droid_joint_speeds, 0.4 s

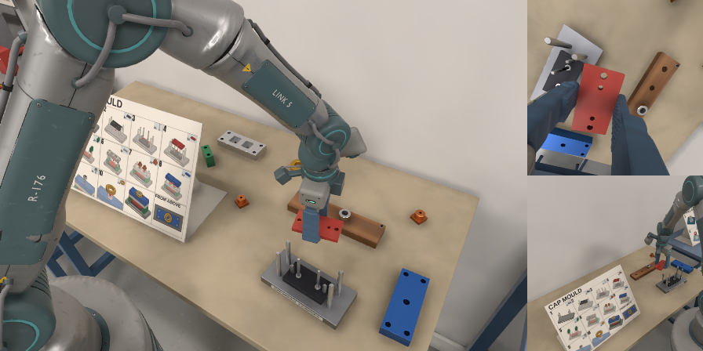R joints 10 32 109 7 34 47, 565 -80 132, 10 5 -99, 88 46 12, 51. Torso joints 246. Base. Camera 154 -426 758, 45 57 -69, 75 -66 -6

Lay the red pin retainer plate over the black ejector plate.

[0.25, -0.21, 0.39, 0.00, -0.20, 0.33, 0.54, 0.000, 0.000, 0.000, 0.000]
